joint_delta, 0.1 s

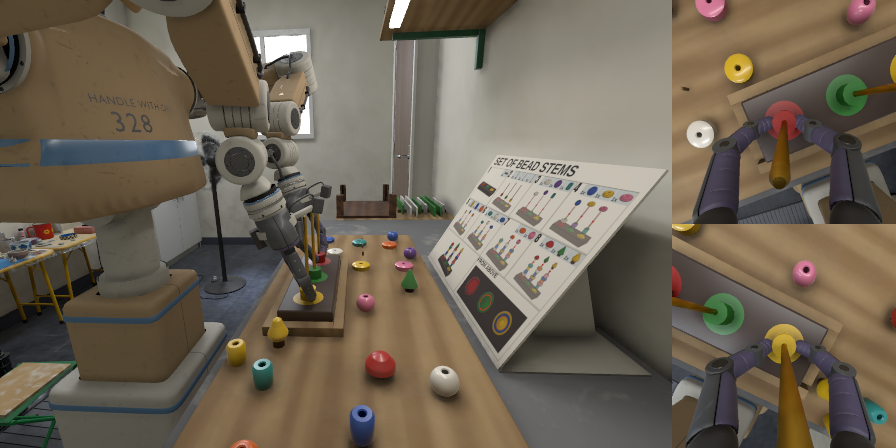R joints 102 9 -124 114 -51 -23 -104, 380 -95 62, 32 15 -94, 41 -91 0, 23, tips 0 -20 145, 0 19 146. L joints 103 3 -124 111 -52 -22 -96, 381 77 62, 34 -12 -93, -35 -94 0, 21, tips 0 19 146, 0 -18 146. Torso joints 512. Base. Camera 465 -577 300, -6 97 -25, 100 6 -2

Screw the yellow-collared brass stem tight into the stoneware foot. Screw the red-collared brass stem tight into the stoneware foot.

R499506500500505501483485t500511497i500484494 L497495504496490501518485t500479491i500528487 B500500500
